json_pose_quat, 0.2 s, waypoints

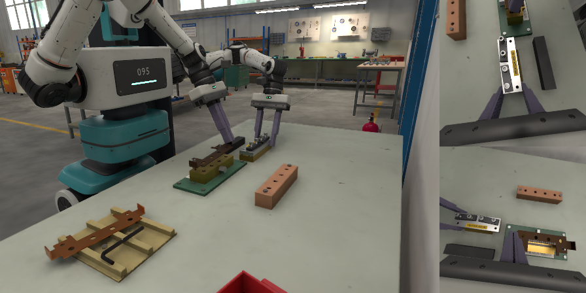R 402 68 884, 44 1 -90, 2 -100 0, 1. L 433 260 822, 1 -34 -94, -100 -2 0, 48. Base. Camera 819 -623 1137, -52 79 -33, 84 54 -3
{"right": {"position": [0.402, 0.068, 0.884], "rotation": [0.004, -0.974, -0.010, -0.224], "gripper": 0.001}, "left": {"position": [0.433, 0.260, 0.822], "rotation": [0.121, 0.704, -0.689, 0.124], "gripper": 0.048}, "base": [0.000, 0.000, 0.000]}

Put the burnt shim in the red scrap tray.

{"right": {"position": [0.408, 0.060, 0.907], "rotation": [0.001, -0.975, -0.008, -0.223], "gripper": 0.000}, "left": {"position": [0.433, 0.259, 0.823], "rotation": [0.122, 0.703, -0.689, 0.123], "gripper": 0.038}}
